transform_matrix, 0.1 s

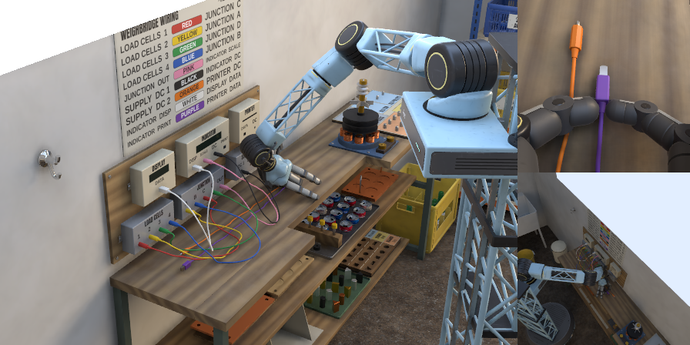R 452 -565 810, -41 -53 -74, -87 47 14, 5, tips 0 -17 159, 30 102 174, 0 12 161, -30 116 165. Base. Camera 537 1766 2041, 1 -89 -45, -100 -1 1
matrix: -0.273 -0.870 -0.410 0.452 -0.701 0.472 -0.535 -0.565 0.659 0.141 -0.739 0.810; gripper: 0.005; thumb: 0.000 -0.017 0.159; index: 0.030 0.102 0.174; middle: 0.000 0.012 0.161; ring: -0.030 0.116 0.165
base: 0.000 0.000 0.000

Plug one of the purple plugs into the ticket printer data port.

matrix: -0.278 -0.873 -0.400 0.452 -0.696 0.470 -0.543 -0.566 0.662 0.128 -0.739 0.811; gripper: 0.000; thumb: 0.000 0.002 0.147; index: 0.030 0.100 0.174; middle: 0.000 -0.016 0.141; ring: -0.030 0.109 0.170
